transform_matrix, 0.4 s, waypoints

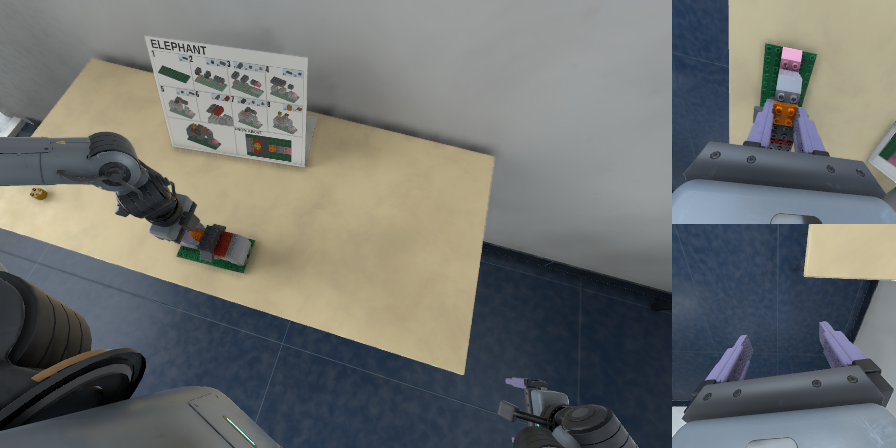R 329 -330 110, 0 0 -100, 84 54 0, 94. L 203 463 117, 0 0 -100, 92 39 0, 31. Base. Camera 205 34 837, 29 22 -93, 60 -80 0
right matrix: -0.541 0.841 0.001 0.329 0.841 0.541 0.004 -0.330 0.003 0.003 -1.000 0.110; gripper: 0.094
left matrix: -0.389 0.921 0.001 0.203 0.921 0.389 0.000 0.463 -0.001 0.001 -1.000 0.117; gripper: 0.031
base: 0.000 0.000 0.000

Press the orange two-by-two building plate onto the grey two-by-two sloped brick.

right matrix: -0.541 0.841 0.001 0.329 0.841 0.541 0.004 -0.330 0.003 0.003 -1.000 0.111
left matrix: -0.386 0.923 -0.001 0.203 0.923 0.386 -0.003 0.463 -0.003 -0.002 -1.000 0.118; gripper: 0.046
